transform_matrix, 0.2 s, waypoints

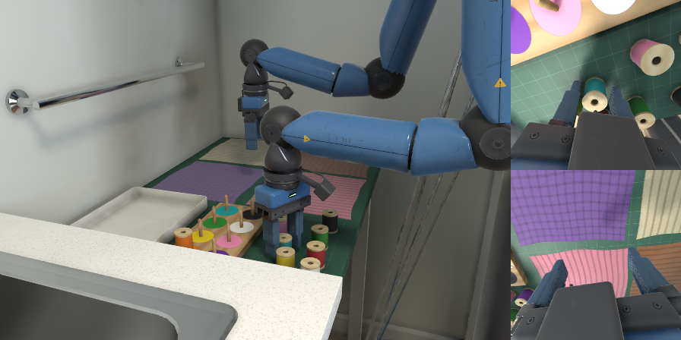R 487 -226 112, 0 0 -100, 0 -100 0, 94. L 332 156 28, -1 0 -100, -58 -82 0, 45. Base. Camera 180 846 437, 26 -90 -35, -96 -27 -3
right matrix: 1.000 0.000 0.000 0.487 0.000 -1.000 0.000 -0.226 0.000 0.000 -1.000 0.112; gripper: 0.094
left matrix: 0.816 -0.579 -0.005 0.332 -0.579 -0.816 0.001 0.156 -0.005 0.003 -1.000 0.028; gripper: 0.045
base: 0.000 0.000 0.000

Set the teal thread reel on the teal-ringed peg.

left matrix: 0.816 -0.579 -0.006 0.332 -0.579 -0.816 0.001 0.156 -0.006 0.003 -1.000 0.028; gripper: 0.027
